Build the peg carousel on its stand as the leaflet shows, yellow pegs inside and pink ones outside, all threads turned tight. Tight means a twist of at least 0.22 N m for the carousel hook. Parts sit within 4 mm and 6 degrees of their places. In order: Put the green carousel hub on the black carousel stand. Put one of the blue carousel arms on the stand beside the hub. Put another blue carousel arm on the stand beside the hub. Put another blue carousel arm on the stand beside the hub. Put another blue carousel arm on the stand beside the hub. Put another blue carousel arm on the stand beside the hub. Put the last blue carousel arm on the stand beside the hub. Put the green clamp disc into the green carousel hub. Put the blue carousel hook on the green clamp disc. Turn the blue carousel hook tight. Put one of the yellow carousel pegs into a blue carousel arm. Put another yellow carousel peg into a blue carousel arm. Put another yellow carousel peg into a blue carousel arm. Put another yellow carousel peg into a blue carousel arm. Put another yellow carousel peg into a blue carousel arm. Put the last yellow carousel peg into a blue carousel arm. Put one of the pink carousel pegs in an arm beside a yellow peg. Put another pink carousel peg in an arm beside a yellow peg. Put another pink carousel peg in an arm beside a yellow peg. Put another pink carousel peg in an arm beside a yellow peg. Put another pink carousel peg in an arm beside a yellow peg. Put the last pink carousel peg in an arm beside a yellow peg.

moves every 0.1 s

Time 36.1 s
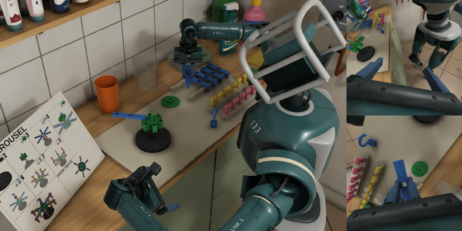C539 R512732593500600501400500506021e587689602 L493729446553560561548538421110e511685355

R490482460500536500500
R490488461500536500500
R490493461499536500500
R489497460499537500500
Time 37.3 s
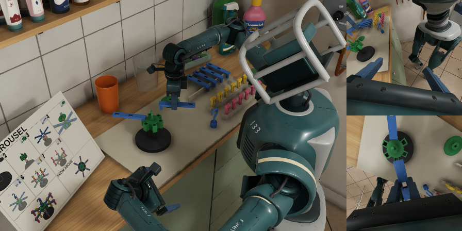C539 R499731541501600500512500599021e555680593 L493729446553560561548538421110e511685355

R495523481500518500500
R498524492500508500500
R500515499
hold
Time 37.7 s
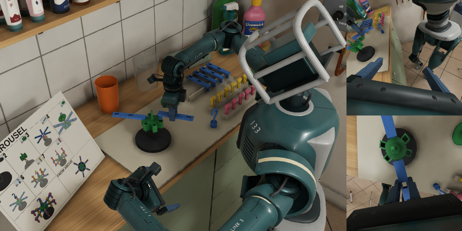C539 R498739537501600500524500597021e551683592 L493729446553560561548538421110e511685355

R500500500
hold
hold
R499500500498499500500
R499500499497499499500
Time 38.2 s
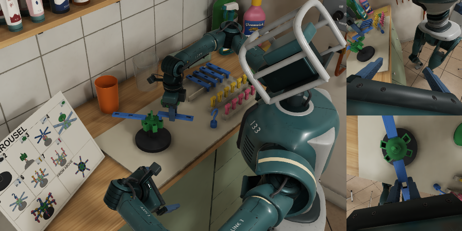C539 R498739537501600498523502597021e551683592 L493729446553560561548538421110e511685355

R500503499
R500507499
R500513499
R500517500
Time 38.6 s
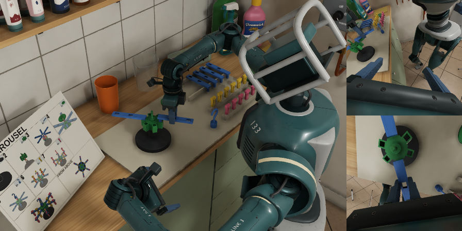C539 R498742537501600497523502597021e551685592 L493729446553560561548538421110e511685355

R500513500
R500507500
R500503500
hold
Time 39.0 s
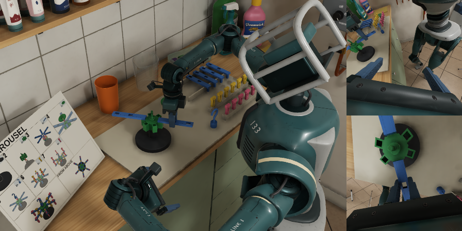C539 R498746536501600497523502597021e551686592 L493729446553560561548538421110e511685355

hold
R500500500500500500517
hold
hold
hold
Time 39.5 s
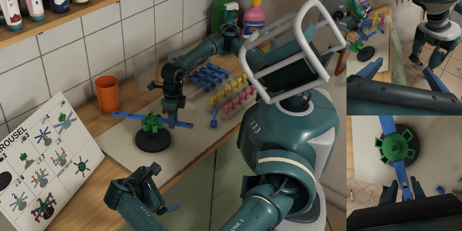C539 R498746537501600497523502597035e551686592 L493729446553560561548538421110e511685355

hold
hold
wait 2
R500488500
R501476502500498500500
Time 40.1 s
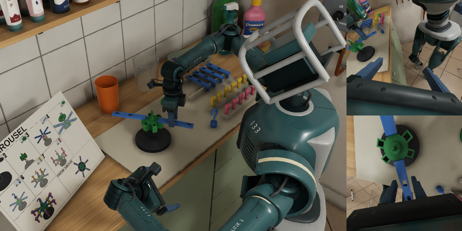C539 R498742537501600497523502597038e551685592 L493729446553560561548538421110e511685355

R504470513500490500500
R508471524500481500500
R511482534500473500500
R513495541500468500500
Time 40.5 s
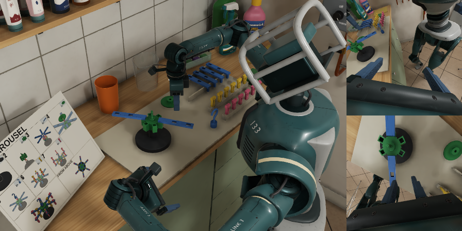C539 R502732549501600498490502599038e559683596 L493729446553560561548538421110e511685355

R514500543501466499500e532503512
R514500543501465500500
R514500543500465500500
R514501543500465500500
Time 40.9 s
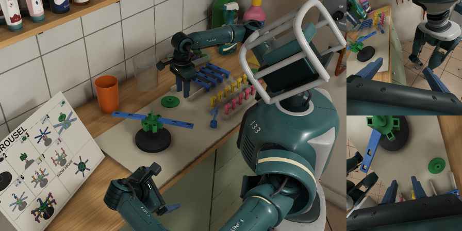C539 R508732568502600499441502580038e573686600 L493729446553560561548538421110e511685355

R514501543501465500500
R514502543501465501500
R514505543500465501500
R514509543500465500500
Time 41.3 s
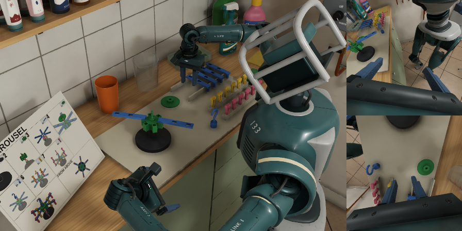C539 R514734587501600500408501539038e586689602 L493729446553560561548538421110e511685355

R514513543500465500500
R514516543500465500500
R514519542500465500500
R513521542501465500500
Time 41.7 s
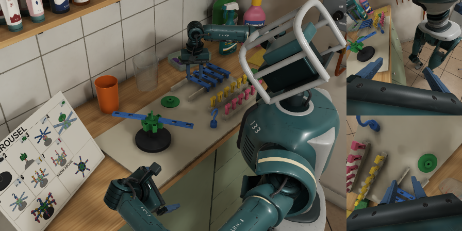C539 R520742607501600500401501486038e594692602 L493729446553560561548538421110e511685355

R513522542500465501500
R514522542500466501500
R514524541500467500500
R513525538500468500500
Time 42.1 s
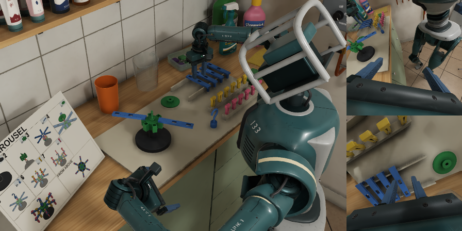C539 R526752625500600500421500439038e598693602 L493729446553560561548538421110e511685355

R508524527500477500500
R504521515501488500500
R501512505501495500500
R500504501
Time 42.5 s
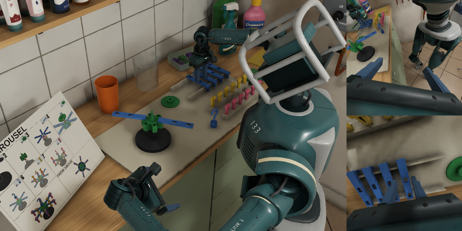C539 R528759631500600500432500426038e597694602 L493729446553560561548538421110e511685355

R500500500
hold
R500500499
R498506498
R497512498500499500500
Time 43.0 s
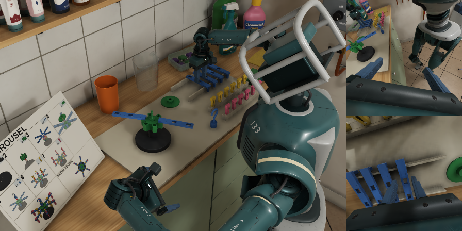C539 R527761631500600500432500426038e597694602 L493729446553560561548538421110e511685355

R498515499
R500513500
R500508500
hold
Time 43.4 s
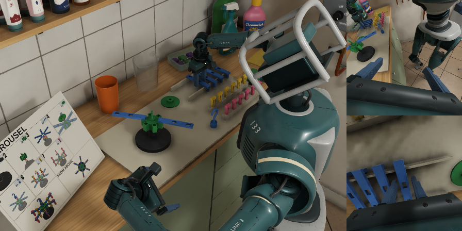C539 R527766631500600500433500426038e595695602 L493729446553560561548538421110e511685355

hold
R500500500500500500462
hold
hold
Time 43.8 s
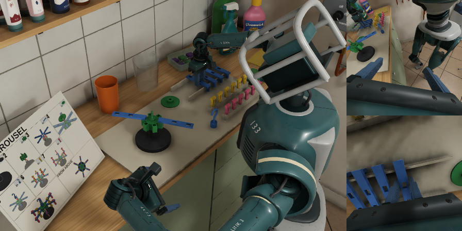C539 R527766631500600500433500426022e595695602 L493729446553560561548538421110e511685355

hold
hold
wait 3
R500488500
R499475498
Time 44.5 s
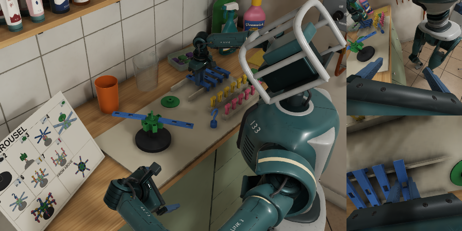C539 R527764631500600500433500426021e596695602 L493729446553560561548538421110e511685355

R494466491500502500500
R487461483500504500500
R478462474500506500500e488492501 Le501500500
R472464466499508499500
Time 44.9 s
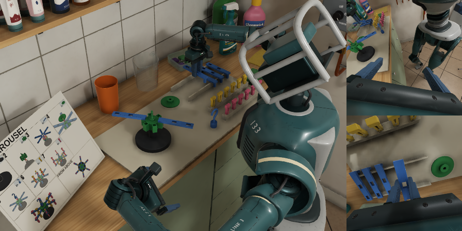C539 R521748623500600501429500430021e594692602 L493729446553560561548538421110e511685355

R470465464499509499500
R470467463500509500500
R468470460500509500500
R467476458499509499500e467486496
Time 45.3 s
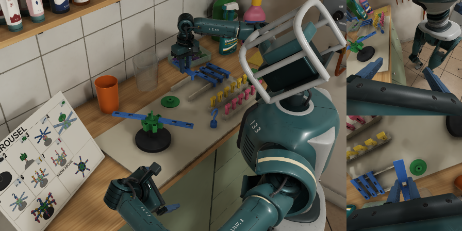C539 R508733607501600500420501441021e583689602 L493729446553560561548538421110e511685355

R464483456499510500500e463486494
R464489455500511500500
R464496454500510500500
R463499454499510500500
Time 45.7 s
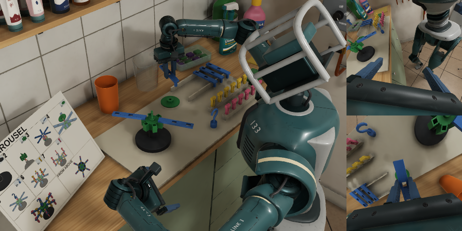C539 R492728586501600500411501454021e565684598 L493729446553560561548538421110e511685355

R463500454499511500500
R464502456500511500500
R468511460500509500500
R474520468500507501500
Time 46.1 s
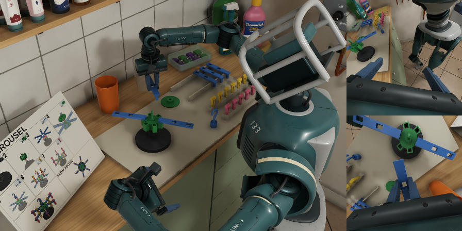C539 R477730566502600499405502468021e547683590 L493729446553560561548538421110e511685355

R486525482500504501500
R495524493
R499514499499501500500
hold
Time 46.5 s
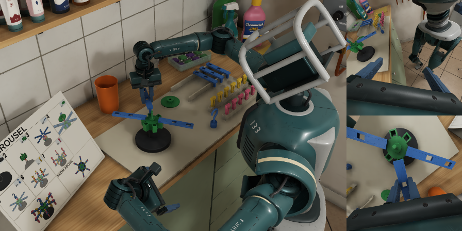C539 R473739561502600499404502473021e543686587 L493729446553560561548538421110e511685355

hold
R500500500501499501500
R500500499502498501500e501496500
R500503499e499496499
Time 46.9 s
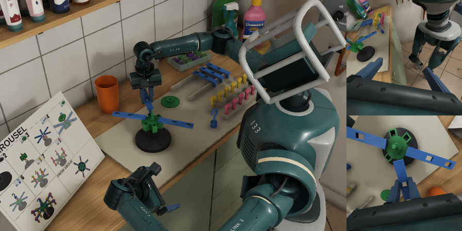C539 R473739561501600500404501472021e543686587 L493729446553560561548538421110e511685355

R500507500
R500513501
R500517500
R500514500
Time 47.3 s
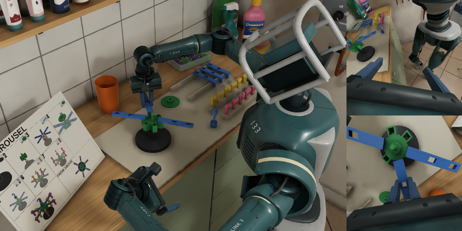C539 R473744561501600500404501471021e543687587 L493729446553560561548538421110e511685355

R500507500
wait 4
R500501500
hold
hold
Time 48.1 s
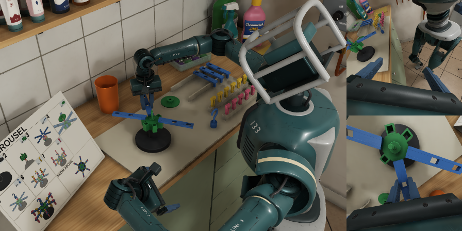C539 R473746561501600500404501471021e543688587 L493729446553560561548538421110e511685355

R500502500501500500517
hold
hold
R500500500
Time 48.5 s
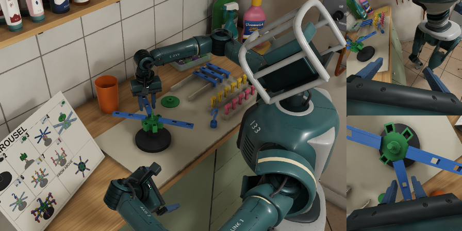C539 R473747561501600501404501471038e543688587 L493729446553560561548538421110e511685355

hold
hold
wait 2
R500487501
R502474503
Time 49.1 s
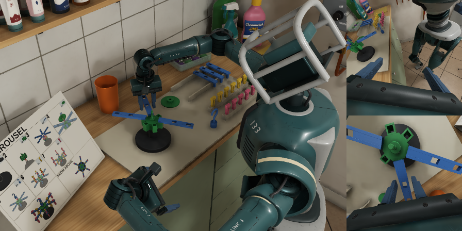C539 R473744561501600501404501471038e543687587 L493729446553560561548538421110e511685355

R511469513500498500500
R521471525500495500500
R529482536499493500500
R535494544499491500500
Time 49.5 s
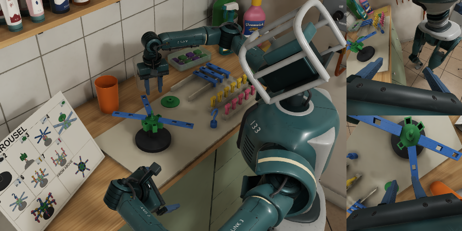C539 R479733569501600501406501466038e553684593 L493729446553560561548538421110e511685355

R538500547500490500500
R539501546500491500500
R538502546500491500500
R538504547500491499500
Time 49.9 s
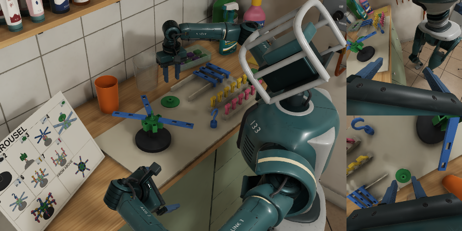C539 R498733593500600500413500451038e573687600 L493729446553560561548538421110e511685355

R538509546500491499500
R537513545500491500500
R536518545501491500500
R536523544501491500500
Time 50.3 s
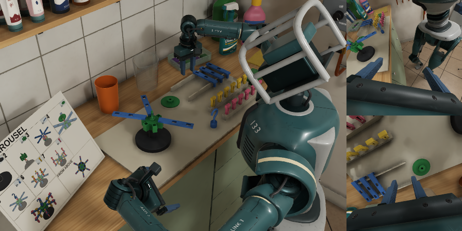C539 R514738613500600500420500440038e589691602 L493729446553560561548538421110e511685355

R535525543500492500500
R534526542500492500500
R533527541500492500500
R530527536501493500500
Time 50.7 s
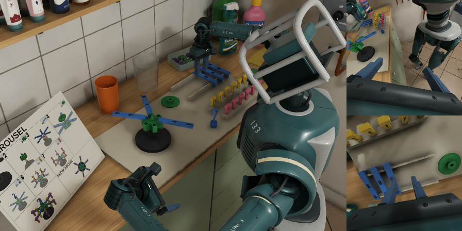C539 R529750632500600500428499430038e599693601 L493729446553560561548538421110e511685355

R522526526501495500500
R511522514500497500500
R504513505
R501505501
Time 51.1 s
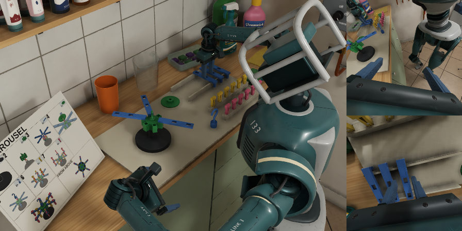C539 R536760640500600500432500426038e600694601 L493729446553560561548538421110e511685355

R500500500501500500500
hold
hold
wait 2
R499499500
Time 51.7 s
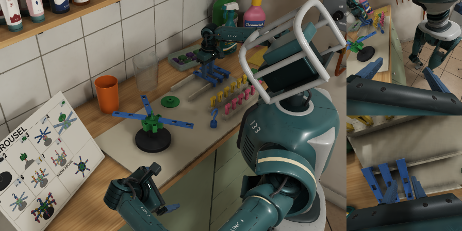C539 R536760640500600500432500426038e600694601 L493729446553560561548538421110e511685355

hold
hold
hold
R499506500
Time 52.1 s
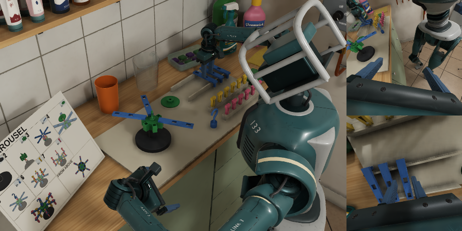C539 R536760640500600500432500426038e600694601 L493729446553560561548538421110e511685355

R498513499
R498515499
R499513500500499500500
R500508500
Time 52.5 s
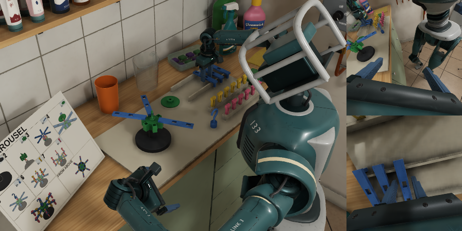C539 R535766640500600500433500426038e599694601 L493729446553560561548538421110e511685355

hold
hold
R501500500500500500462
hold
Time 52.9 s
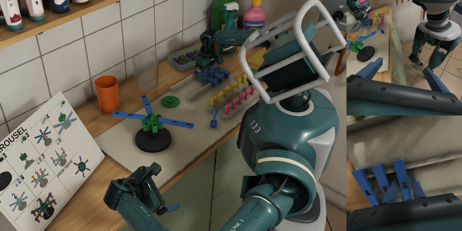C539 R535766640500600500433500426031e599695601 L493729446553560561548538421110e511685355

R500500500
hold
hold
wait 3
R500488500
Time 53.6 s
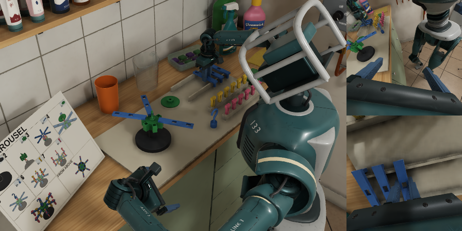C539 R535766640500600500433500426021e599695601 L493729446553560561548538421110e511685355

R499475498500502500500
R495468489500510500500
R490466479500519500500
R487470470500527500500
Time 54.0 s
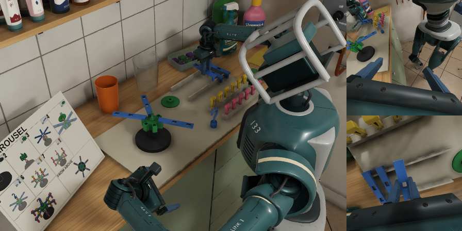C539 R533755636499600501425500433021e601693601 L493729446553560561548538421110e511685355

R484475464500533500500
R483478462499535500500
R482478461499536500500
R482479461500535500500
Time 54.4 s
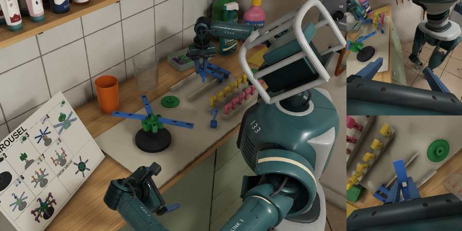C539 R526742618500600501401500484021e600693601 L493729446553560561548538421110e511685355

R482478461500535500500
R482478461499536500500
R483480461499536500500
R483483461500536500500
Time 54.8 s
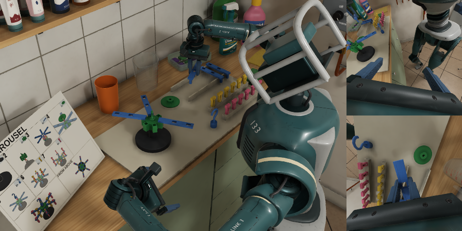C539 R519734603500600501405500531021e593692602 L493729446553560561548538421110e511685355

R483486462500536500500e478492500 Le500501500
R482490462500536500500
R482493461500536500500
R483498461499535500500
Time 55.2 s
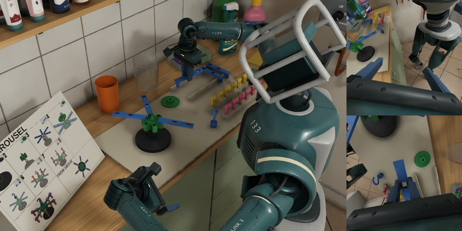C539 R511728583501600501441500581021e582689602 L493729446553560561548538421110e511685355

R483500461499536501500
R483500462500536500500
R483500462500536500500e471492493
R482500461500536500500
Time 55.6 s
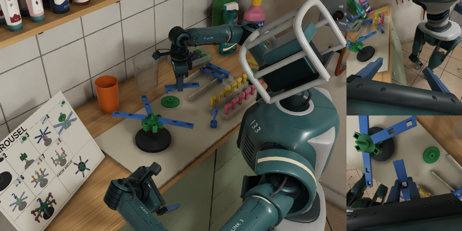C539 R503728566501600500492500600021e569687599 L493729446553560561548538421110e511686355

R482499461500536500500
R483500461500536500500
R483500461500536501500
R483500462500535501500
